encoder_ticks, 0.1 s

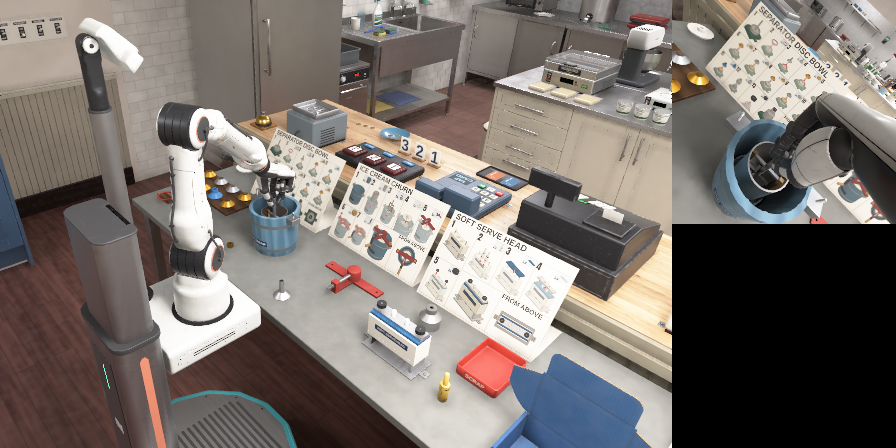R joints -31 -5 132 -40 18 41, 506 251 189, 6 2 -100, 96 29 7, 0, tips 22 56 176, 33 71 178, 8 76 178, -14 61 79, -31 60 72. Torso joints 510. Base. Camera -501 -1081 1133, 60 60 -53, 73 -69 4
1694,1990,3551,1589,2257,2518,0,22,56,176,33,71,178,8,76,178,-14,61,79,-31,60,72,510,0,0,2048

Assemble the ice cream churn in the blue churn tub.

1694,1997,3559,1547,2241,2569,0,22,68,171,32,66,176,8,69,175,-14,61,79,-31,59,72,510,0,0,2048
